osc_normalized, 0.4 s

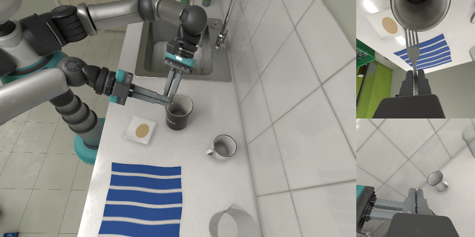R 482 209 285, 70 62 -36, 25 -68 -69, 1. L 460 244 239, 22 -60 -77, 94 35 -1, 8. Camera 687 26 698, -29 37 -88, 69 72 7

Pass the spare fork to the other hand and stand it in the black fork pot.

[0.000, 0.000, 0.000, 0.000, 0.000, 0.000, 0.99, 0.000, 0.000, 0.000, 0.000, 0.000, 0.000, 0.10]
